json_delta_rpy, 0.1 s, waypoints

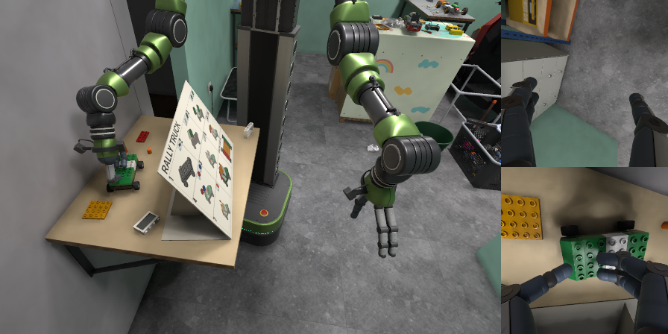R 645 -229 61, -12 -7 -99, -86 -49 14, 29, tips 0 -24 129, 12 23 131, -12 23 130. L 617 500 106, 31 16 -94, -83 -43 -34, 126, tips 0 75 145, 12 -74 147, -12 -74 147. Base. Camera 1073 328 662, -69 -22 -69, -34 94 4

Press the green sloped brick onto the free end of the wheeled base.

{"right": {"position": {"x": -7.4, "y": -5.0, "z": 3.2}, "rotation": {"roll": -3.0, "pitch": 5.6, "yaw": -0.1}, "grip": 0.25, "thumb": {"thumb_x": 0.0, "thumb_y": -1.4, "thumb_z": -0.3}, "index": {"index_x": 0.0, "index_y": 1.0, "index_z": 0.0}, "middle": {"middle_x": 0.0, "middle_y": 1.0, "middle_z": 0.0}}, "left": {"position": {"x": 0.3, "y": -0.4, "z": -0.1}, "rotation": {"roll": 0.1, "pitch": -0.1, "yaw": 0.0}}, "base": {"forward": 0.2, "left": -0.3, "turn_left": 0.0}}
